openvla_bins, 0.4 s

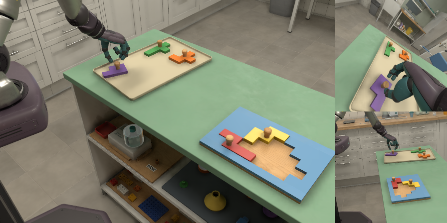R -197 -207 1232, 5 77 63, 86 -36 37, 30, tips 15 24 125, 24 69 126, 7 69 125, -10 40 66, -22 39 59. Base. Camera 676, -4 -77 -63

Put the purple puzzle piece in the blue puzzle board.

129 137 135 128 128 128 43 128 134 128 128 121 128 128 122 128 128 128 128 128 128 128 128 128 128
